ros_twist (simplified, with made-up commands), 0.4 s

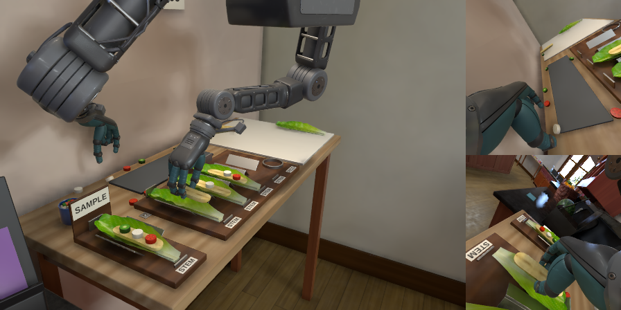R 151 185 71, 15 2 -99, -11 99 0, 27, tips 16 26 124, 23 67 125, 6 67 124, -10 42 59. L 445 206 95, 0 0 -100, -39 92 0, 42, tips 15 -8 125, 15 -87 125, 6 -43 74, -10 -40 66. Base. Camera -430 745 479, 57 -73 -37, -78 -62 2

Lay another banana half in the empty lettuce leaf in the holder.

right_twist: {linear: {x: 0.002, y: 0.003, z: -0.056}, angular: {x: 0.00, y: 0.00, z: -0.01}}
right_gripper: {position: 0.012}
right_thumb: {thumb_x: 0.001, thumb_y: -0.003, thumb_z: 0.001}
right_index: {index_x: 0.000, index_y: 0.000, index_z: 0.000}
right_middle: {middle_x: 0.000, middle_y: 0.000, middle_z: 0.000}
right_ring: {ring_x: 0.000, ring_y: 0.000, ring_z: 0.000}
left_twist: {linear: {x: 0.000, y: 0.000, z: 0.000}, angular: {x: 0.00, y: 0.00, z: 0.00}}
left_gripper: {position: 0.027}
left_thumb: {thumb_x: 0.000, thumb_y: -0.010, thumb_z: 0.000}
left_index: {index_x: 0.000, index_y: 0.018, index_z: 0.000}
left_middle: {middle_x: 0.000, middle_y: 0.000, middle_z: -0.005}
left_ring: {ring_x: 0.000, ring_y: 0.000, ring_z: -0.004}
cmd_vel: {linear: {x: 0.000, y: 0.000}, angular: {z: 0.000}}
